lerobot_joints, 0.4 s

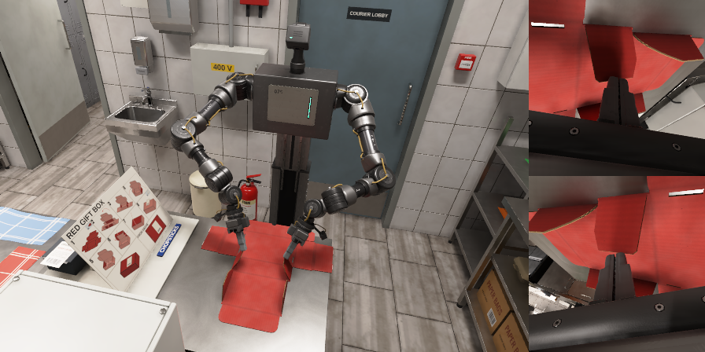R joints 75 24 -107 86 -30 -22 49, 632 -83 964, 45 38 -81, -88 8 -46, 0. L joints 51 24 -63 85 -48 -36 25, 630 87 965, 47 -37 -80, 88 9 47, 0. Torso joints 907. Base. Camera 1516 158 1930, -81 -16 -57, -21 98 4
{"right_j1.pos": 75.1, "right_j2.pos": 24.2, "right_j3.pos": -107.0, "right_j4.pos": 85.8, "right_j5.pos": -29.5, "right_j6.pos": -22.2, "right_j7.pos": 49.2, "right_grip.pos": 0, "left_j1.pos": 51.0, "left_j2.pos": 24.5, "left_j3.pos": -63.3, "left_j4.pos": 84.6, "left_j5.pos": -48.5, "left_j6.pos": -36.0, "left_j7.pos": 25.0, "left_grip.pos": 0, "t1.pos": 907.3, "forward.pos": 0.0, "left.pos": 0.0, "turn_left.pos": 0.0}

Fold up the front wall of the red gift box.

{"right_j1.pos": 82.1, "right_j2.pos": 21.8, "right_j3.pos": -111.7, "right_j4.pos": 90.0, "right_j5.pos": -36.8, "right_j6.pos": -20.1, "right_j7.pos": 39.4, "right_grip.pos": 56, "left_j1.pos": 46.6, "left_j2.pos": 32.7, "left_j3.pos": -62.7, "left_j4.pos": 101.8, "left_j5.pos": -49.4, "left_j6.pos": -37.6, "left_j7.pos": 26.3, "left_grip.pos": 5, "t1.pos": 908.4, "forward.pos": -0.1, "left.pos": 0.0, "turn_left.pos": 0.0}
